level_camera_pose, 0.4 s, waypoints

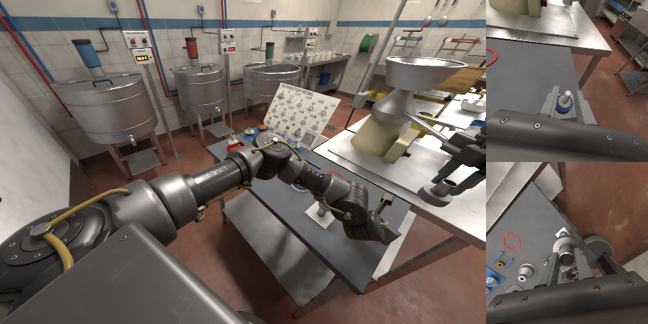R 502 301 266, 0 100 0, 18 0 -98, 28. L 466 506 284, 77 54 35, 42 0 -91, 30. Base. Camera 571, 0 65 76, 100 0 0
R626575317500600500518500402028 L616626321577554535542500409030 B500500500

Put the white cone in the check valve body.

R625575317500600500517500402000 L616626321577554535542500409020
